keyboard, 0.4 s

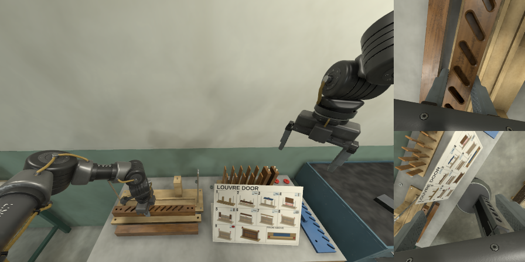R 313 273 275, 0 100 0, 71 0 -71, 110. L -248 724 331, -1 100 -1, -2 1 100, 34. Base. Camera 836, 0 56 83, 100 0 0

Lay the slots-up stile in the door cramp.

L> a2 f11 w62 x34
